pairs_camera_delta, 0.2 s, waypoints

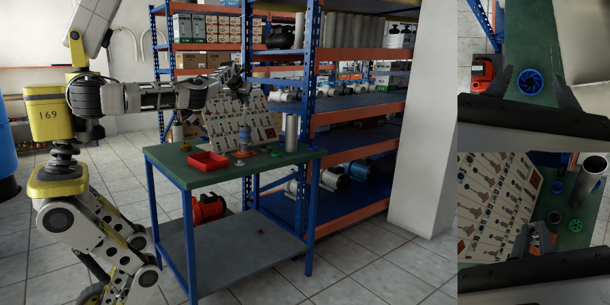R 72 -223 1324, 35 49 80, 88 13 -46, 15. L -139 -125 1655, 64 65 42, 31 28 -91, 68. Base. Camera 426, -2 -95 -30

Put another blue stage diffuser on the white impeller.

R: position x=+0 y=+14 z=+4 grip=-6 | L: position x=-1 y=+18 z=+5 rotation rx=-0.5 ry=+0.7 rz=+0.1 | base forward=-1 left=+0 turn_left=+0.0
